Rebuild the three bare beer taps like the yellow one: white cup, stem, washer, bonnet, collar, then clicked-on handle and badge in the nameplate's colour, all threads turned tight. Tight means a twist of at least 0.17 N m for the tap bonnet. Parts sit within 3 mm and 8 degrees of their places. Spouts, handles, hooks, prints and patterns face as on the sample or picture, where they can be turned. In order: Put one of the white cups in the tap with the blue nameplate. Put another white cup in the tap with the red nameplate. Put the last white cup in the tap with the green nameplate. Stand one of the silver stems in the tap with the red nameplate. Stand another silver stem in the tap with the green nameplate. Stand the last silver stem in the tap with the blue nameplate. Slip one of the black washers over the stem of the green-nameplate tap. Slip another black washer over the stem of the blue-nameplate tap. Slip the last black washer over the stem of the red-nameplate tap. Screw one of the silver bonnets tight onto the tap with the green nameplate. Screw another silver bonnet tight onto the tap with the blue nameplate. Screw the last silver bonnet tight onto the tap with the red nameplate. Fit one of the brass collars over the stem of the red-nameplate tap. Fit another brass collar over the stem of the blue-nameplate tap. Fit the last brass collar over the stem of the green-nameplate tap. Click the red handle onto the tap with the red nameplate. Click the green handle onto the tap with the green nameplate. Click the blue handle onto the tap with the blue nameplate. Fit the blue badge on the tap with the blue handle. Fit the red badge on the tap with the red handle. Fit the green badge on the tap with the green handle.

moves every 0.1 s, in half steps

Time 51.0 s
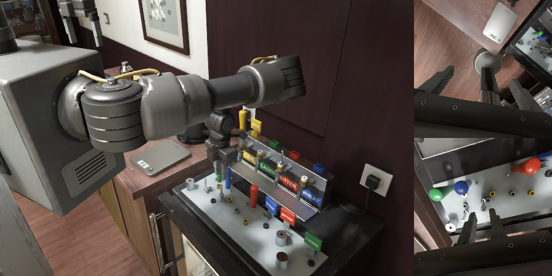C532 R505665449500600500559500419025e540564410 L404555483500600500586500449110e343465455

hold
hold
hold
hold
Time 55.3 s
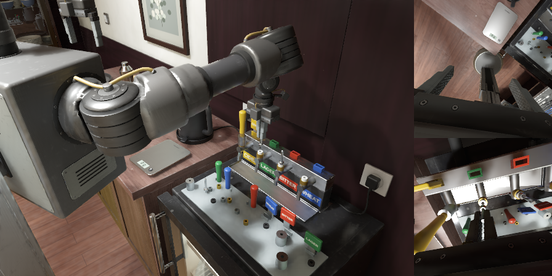C532 R543640471500600500559500420006e537548414 L404555483500600500586500449110e342466454

R500512500
R499510502
R498512499
R500510500
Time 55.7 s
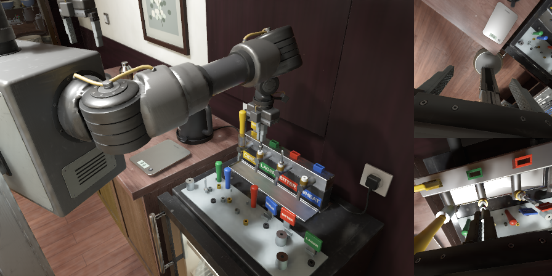C532 R543642471500600500559500419006e536549415 L404555483500600500586500449110e343466455

R500510500
R500510500
R500510500
R500510500
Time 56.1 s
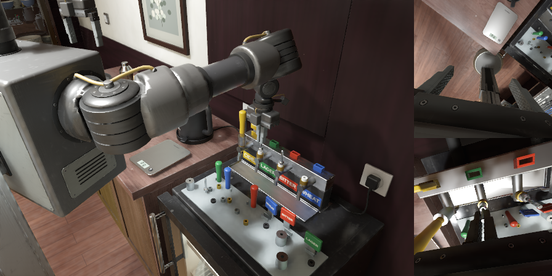C532 R543645471500600500559500420006e536550415 L404555483500600500586500449110e343466455

R497510501
R498510499
R500506500
hold
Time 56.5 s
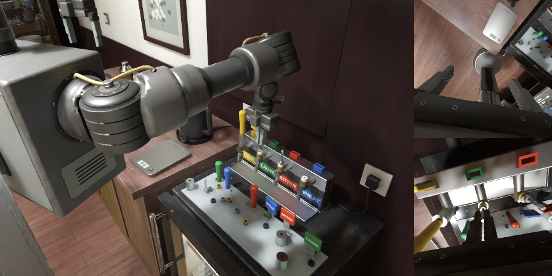C532 R543646472500600500559500420006e536551416 L404555483500600500586500449110e343466455

hold
hold
R502500501
hold
hold
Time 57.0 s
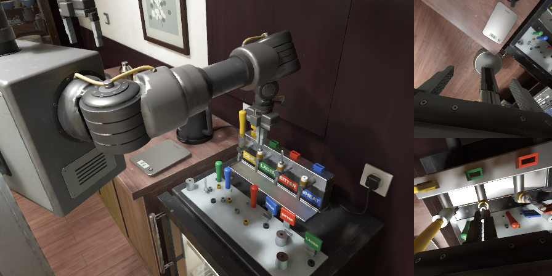C532 R543646472500600500559500420006e536551416 L404555483500600500586500449110e343466455

hold
R500500500500500500519
hold
hold
hold
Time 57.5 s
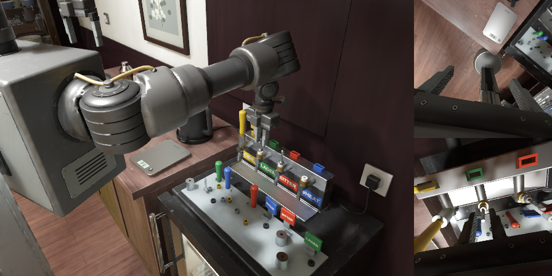C532 R543646472500600500559500420025e536551416 L404555483500600500586500449110e343466455

hold
R498490496
R494474494
R478464483
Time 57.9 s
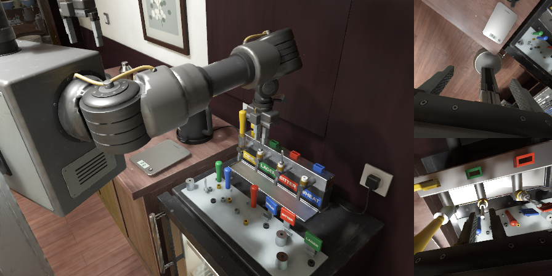C532 R542643471500600500559500419025e537550415 L404555483500600500586500449110e343466455

R458466469
R436478451
R420490442
R413502443
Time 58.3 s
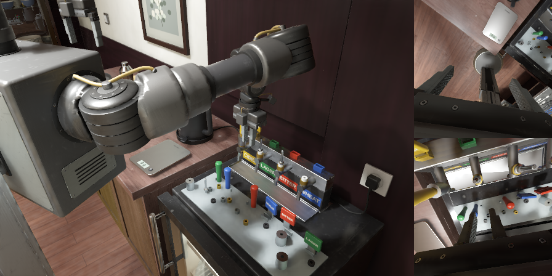C532 R528639461501600500559500420025e541546407 L404555483500600500586500449110e343466455

R417514452
R420526467e500514504
R420538479e490518522
R416552493
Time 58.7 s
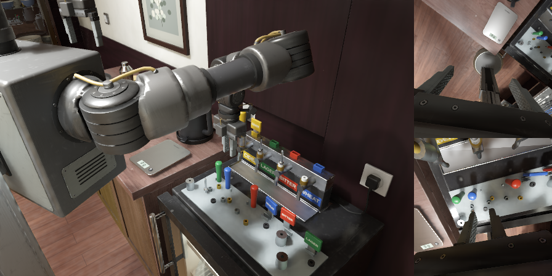C532 R511645454501600500559500420025e541549408 L404555483500600500586500449110e343466455

R415566504
R419574513
R423578513
R443568511
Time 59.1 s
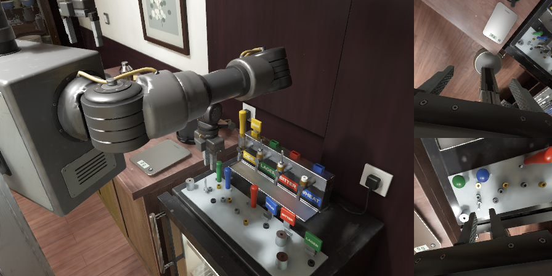C532 R494660457500600500560500420025e534560419 L404555483500600500586500449110e343466455

R464554507
R484534504
R496514500
hold
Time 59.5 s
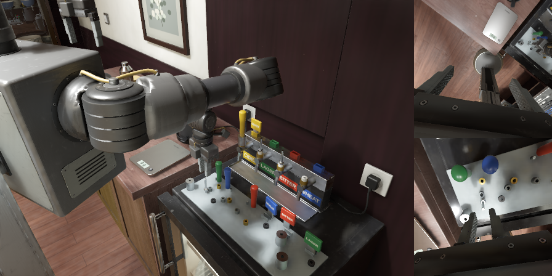C532 R491667457500600500559500420025e530567422 L404555483500600500586500449110e343466455

hold
R500522500
R499544502
R498550499
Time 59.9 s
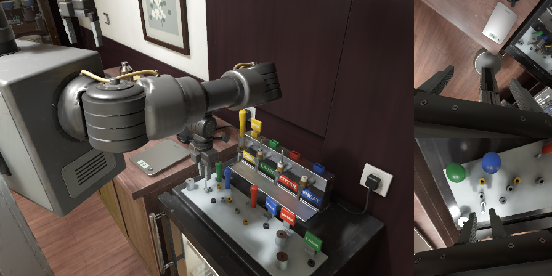C532 R491672458500600500559500420025e529570422 L404555483500600500586500449110e343466455

R500540500
R500530500
R501522498
hold
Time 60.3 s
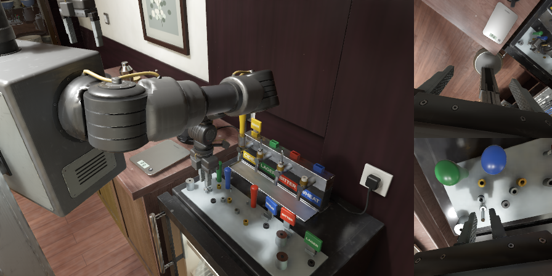C532 R491678457500600500559500420025e528575422 L404555483500600500586500449110e343466455

hold
hold
R500500500500500500475
hold
hold
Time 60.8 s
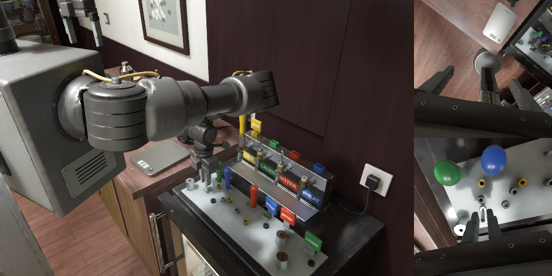C532 R491678457500600500559500420009e528575422 L404555483500600500586500449110e343466455

hold
hold
hold
R500488500e504484500
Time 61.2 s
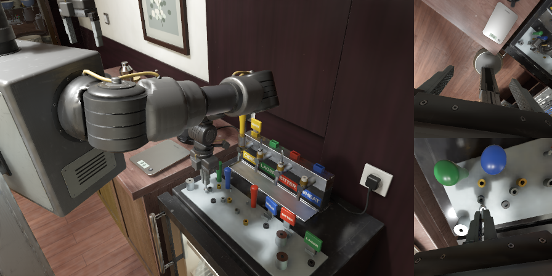C532 R491678457500600500559500420005e528575422 L404555483500600500586500449110e343466455

R503466499
R516442496
R540426486
R568418479
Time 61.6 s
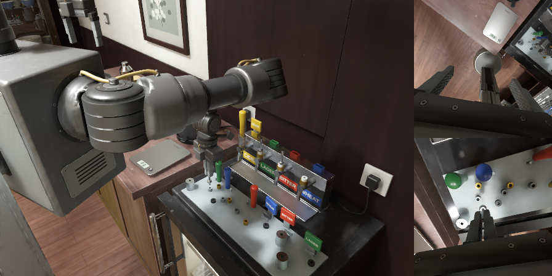C532 R497665456500600500559500420005e532567420 L403555483500600500586500449110e343466454

R590418471
R600424467
R605426466e548438421
R602430467e540442424
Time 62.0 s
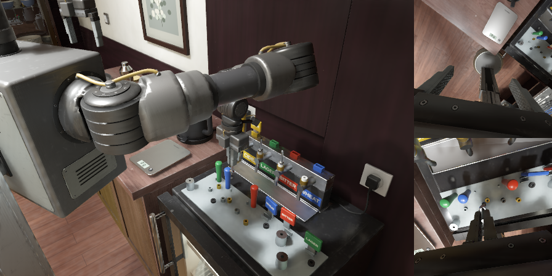C532 R518650449500600500560500420005e544554404 L404555483500600500586500449110e342466454

R604432468e532446424
R608442465 Le501498503
R614454462
R620468463500500500500
